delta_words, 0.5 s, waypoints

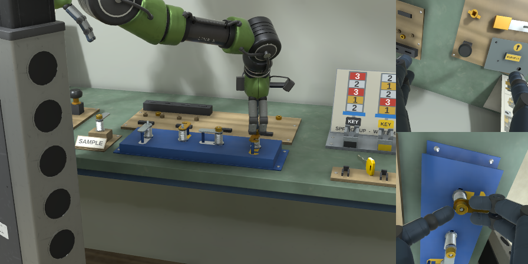R 127 496 1299, 0 100 -10, 0 -10 -100, 18, tips 0 -18 129, 12 17 130, -12 17 130. L -368 337 1613, 14 99 -2, -98 15 10, 126, tips 0 75 145, 12 -74 147, -12 -74 147. Base. Camera 552, -1 35 94, 100 1 0

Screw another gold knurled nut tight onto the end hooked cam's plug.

R up 1 away 2 tipaway 1 ccw 71t500500500i500500500m500500500 L right 0 B500500500
